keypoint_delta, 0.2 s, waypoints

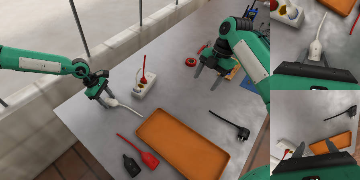R 259 467 438, -21 97 -15, 55 -1 -84, 74. L -151 604 455, 45 88 -16, -35 0 -94, 55. Camera 622, -3 76 65, 100 4 0

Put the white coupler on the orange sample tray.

R500500500 L499500499510499523493499481
